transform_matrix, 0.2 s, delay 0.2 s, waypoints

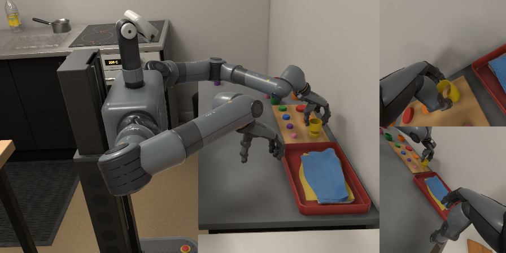R 426 -190 179, -1 0 -100, 95 32 -1, 79, tips 16 -1 124, 28 95 125, 6 95 124, -17 95 121. L 700 157 73, -1 0 -100, -99 -14 0, 42, tips 17 -16 124, 26 -75 125, 6 -74 125, -14 -42 56. Base. Camera 268 -1098 829, -4 86 -51, 100 1 -7
right matrix: -0.325 0.946 -0.012 0.426 0.946 0.325 0.004 -0.190 0.008 -0.010 -1.000 0.179; gripper: 0.079; thumb: 0.016 -0.001 0.124; index: 0.028 0.095 0.125; middle: 0.006 0.095 0.124; ring: -0.017 0.095 0.121
left matrix: 0.135 -0.991 -0.005 0.700 -0.991 -0.135 0.004 0.157 -0.004 0.005 -1.000 0.073; gripper: 0.042; thumb: 0.017 -0.016 0.124; index: 0.026 -0.075 0.125; middle: 0.006 -0.074 0.125; ring: -0.014 -0.042 0.056
base: 0.000 0.000 0.000

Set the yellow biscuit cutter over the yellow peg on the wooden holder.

right matrix: -0.317 0.948 -0.009 0.426 0.948 0.317 0.004 -0.190 0.007 -0.007 -1.000 0.179; thumb: 0.016 0.000 0.124
left matrix: 0.141 -0.990 -0.005 0.702 -0.990 -0.141 0.002 0.158 -0.003 0.004 -1.000 0.065; gripper: 0.029; thumb: 0.018 -0.026 0.123; index: 0.025 -0.069 0.124; middle: 0.006 -0.069 0.123; ring: -0.013 -0.042 0.057
